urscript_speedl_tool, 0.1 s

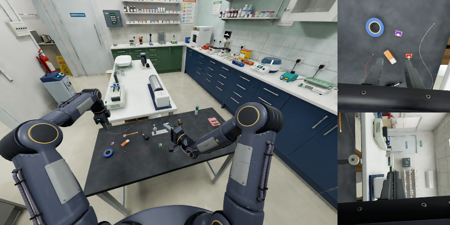R -21 503 478, -67 0 74, -3 -100 -2, 0. L -391 524 495, 0 100 -1, -25 1 97, 38. Base. Camera 1540, 0 64 77, 100 0 0

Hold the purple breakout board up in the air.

speedl(in_tool([0.000, 0.000, 0.000, 0.00, 0.00, 0.00]), a=5) # right
rq_move(255) # right
speedl(in_tool([0.093, 0.032, 0.195, -0.07, -0.05, 0.24]), a=5) # left
rq_move(167) # left
set_base([0.000, 0.000, 0.00])
